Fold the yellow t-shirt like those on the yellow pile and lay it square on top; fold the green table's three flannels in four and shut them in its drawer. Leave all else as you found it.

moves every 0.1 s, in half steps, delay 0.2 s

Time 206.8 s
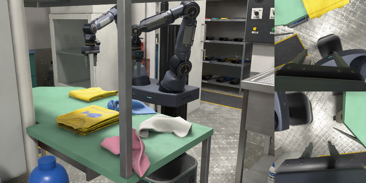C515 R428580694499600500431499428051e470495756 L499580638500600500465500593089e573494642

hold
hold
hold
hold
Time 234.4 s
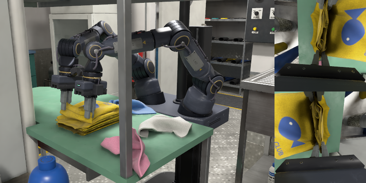C515 R430590503491599488437485424008e457522586 L456590481491599489563514577007e536521513

R503504500508500494500 L502504499508500494500
R501504502506500495500 L503504500505500494500
hold
hold
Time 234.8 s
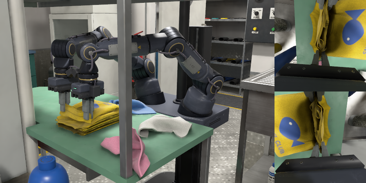C515 R430590502497600495437495423008e457528580 L456591480497600497563504577008e531526511

R504502502 L504500502500500500500
hold
hold
R502502503501500502512 L501500502500500500512
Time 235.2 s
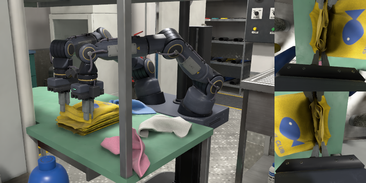C515 R430591502498600496436496423008e457529579 L456591481498600497563503577008e530528511

R501502502 L500498500
R499500498501500502525 L500498497498500501525
R498498497 L498496497
R498496497498500501500 L496492495497500502500
R496492495498502504500 L496490495
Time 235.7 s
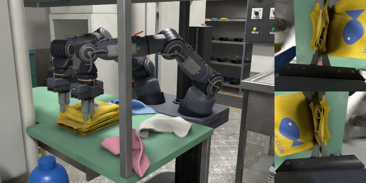C515 R429590502498600497437496423013e457530577 L456591480497600497563504577026e530528511

R494490495496502505500 L495490494495500504500
R493494490494500505500 L493494490494500505500
R489494489492500506500 L490494487492500506500
R488494484492500506500 L488496484492500506500
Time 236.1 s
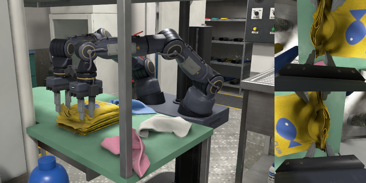C515 R428589500495600495436493423033e457530577 L454589478495600495563507577033e530528512

R487496483492500509500 L488496484490500507500
R489498486493500508500 L490498487492500506500
R494496492494500505500 L494496492494500505500
R498498497 L496498495
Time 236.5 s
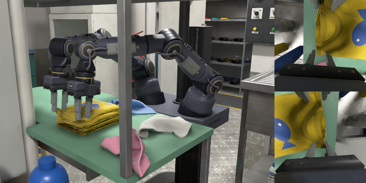C515 R425589497490599490437485424033e458530577 L451589475491599488563515576033e529528512

hold
hold
hold
R503492500497500502500 L504492502497500502500
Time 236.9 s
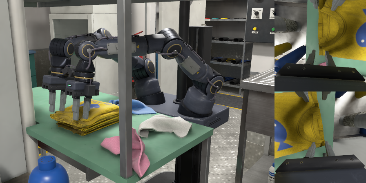C515 R424589496489599487437483424033e458530577 L450589474489599487563517576033e529528512

R502486503492500506500 L504486502492500506500
R503482508489500509500 L507480502490500510500
R505480516486500511500 L516482505489500511500
R510486535486502511500 L536486508486498511500
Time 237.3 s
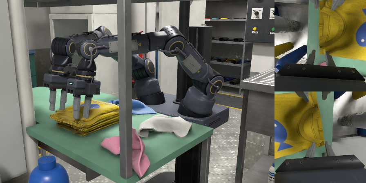C515 R424586496485597483438477425033e458525581 L451586474485597482562523575033e533523513

R512490559487506510500 L557490515485494509500
R516496576489510511500 L574492521487492510500
R519498587487512513500 L584496524486492511500
R521500590489512511500 L588498523486492511500
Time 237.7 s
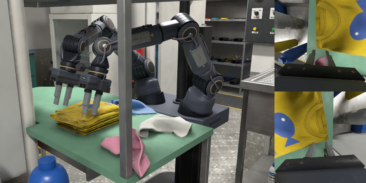C515 R426585505477594475438466430033e459515592 L460584476479594472558535574033e543514515

R521500593490512510500 L588498523487492510500
R520500595490512507500 L589496525492492506500
R520498595495514504504 L592496528497490502504
R521500597502516496500 L593496529506486498500
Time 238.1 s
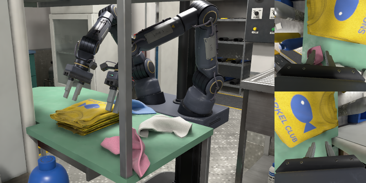C515 R430585525466589469435454440033e465502611 L479584481473588462550547573033e562501522

R523498596505518491507 L593494529511486494507
R523498599507520487500 L595494528514486492500
R524496600509520485503 L596494530515484493510
R524496597509518485500 L594494531515484493500
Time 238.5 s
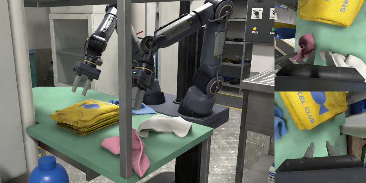C515 R435584546465590474426456448040e472496627 L499583486478590463543543579039e577496529

R523496596509518485500 L592494531514486492503
R523496596509518485500 L590494529514486492500
R524496597509518485505 L592494531515486493500
R524496590507516487500 L586494530514486495500
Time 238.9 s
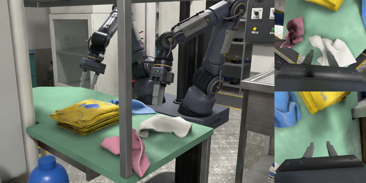C515 R441584570473595484414469459043e482494645 L522582493487595472534531589046e596494538

R521496580507514490500 L577494524511488494503
R515496569507514490500 L566496520511490494500
R514496557505512491500 L555496519509492495500
R513498546505508494500 L544496514508494497500
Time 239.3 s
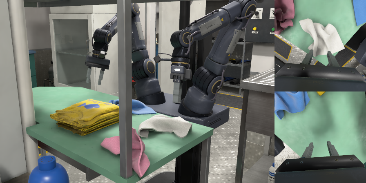C515 R446583587480598491408478468048e490495656 L539581499493598479526522594049e607495546

R510498533505506496503 L531498511505496496500
R503498518 L516498505503496498500
hold
L502500499500500500500
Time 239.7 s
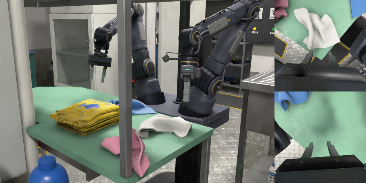C515 R447583595483598495406482472048e494496660 L546580501496598483523517596049e611496550

L501500502
L501498502
hold
hold
